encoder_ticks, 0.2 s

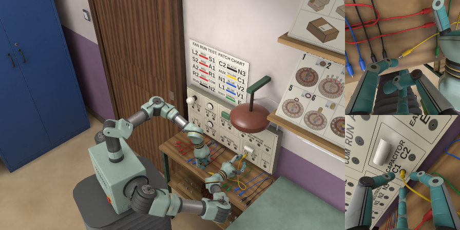R joints 63 26 -98 85 -21 -67 -46, 705 -77 91, 98 21 -1, -1 0 -100, 39, tips 0 -27 146, 23 13 147, -24 14 146. L joints 93 20 -108 95 -114 69 2, 533 19 67, 14 -21 -97, 54 -80 25, 28, tips 0 -29 102, 16 -10 147, -17 -9 146. Torso joints 346. Base. Camera -242 -1092 1551, 36 69 -63, 85 -51 -7
2759,2339,928,3018,1811,1290,1520,39,0,-27,146,23,13,147,-24,14,146,3106,2278,821,3133,754,2838,2068,28,0,-29,102,16,-10,147,-17,-9,146,346,0,0,2048

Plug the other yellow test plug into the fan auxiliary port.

2773,2464,894,3213,1750,1298,1527,40,0,-28,146,24,13,146,-25,14,146,3088,2272,817,3119,742,2824,2071,28,0,-29,102,16,-10,147,-17,-9,146,347,0,0,2048
